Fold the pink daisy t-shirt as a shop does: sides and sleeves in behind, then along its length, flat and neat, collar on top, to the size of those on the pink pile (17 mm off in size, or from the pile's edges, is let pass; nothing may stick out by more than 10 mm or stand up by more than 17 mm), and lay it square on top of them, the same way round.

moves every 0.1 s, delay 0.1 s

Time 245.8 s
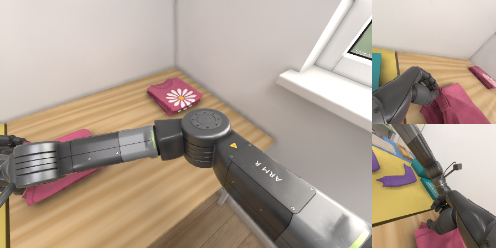C547 R396601287464593503408464517025t515529624i521568625m504570625r487568622l472570610e513563301 L380605320582546534543491410000t516455622i521441625m504444624r488446622l472444609e365556209

R520502496495514493500t499495501i500500501
R520503496495515493500i500499500
R518504496495514494500
R514507497496511496500e499508498
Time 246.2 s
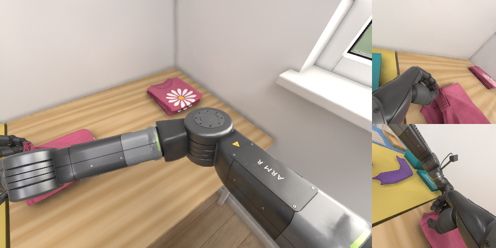C547 R403602286473596503410474536024t515529624i521567626m504568625r487567622l472570610e514563302 L380605320582546534543491410000t516455622i521441625m504444624r487446622l472444609e365556209

R509509498497508498500
R506511500498506499500
R505512499498505500500
R504512499
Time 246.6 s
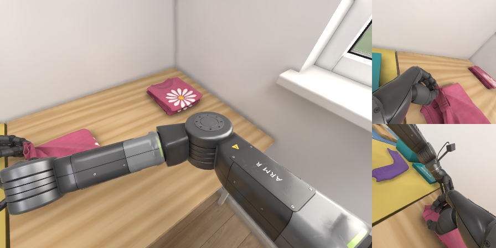C547 R407605285477597502415479548026t515526624i521567626m504568625r487567622l472570610e514566301 L380605320582546534543491410000t516455622i521441625m504444624r488446622l472444609e365556209

R502510499500501500500
R501508500
R501506499
R501505499
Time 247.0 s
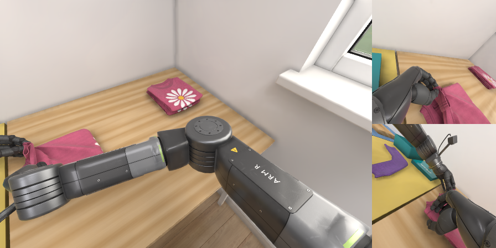C547 R407610285477597502416479550026t515526624i521567626m504568625r487567622l472570610e514569301 L380605320582546534543491410000t516455622i521441625m504444624r488446622l472444609e365556209

R501503500
hold
hold
R501499499
